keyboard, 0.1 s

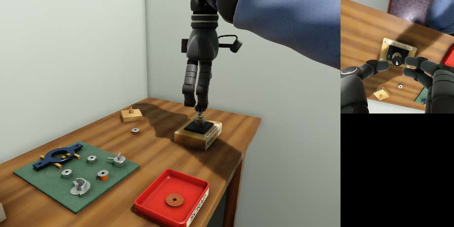R 75 191 559, 0 100 1, -29 1 -96, 34, tips 0 -30 159, 15 26 160, -15 26 160. Base. Camera 289, 0 37 93, 100 -1 0

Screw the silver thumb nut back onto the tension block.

> a7 r7 w1 z7
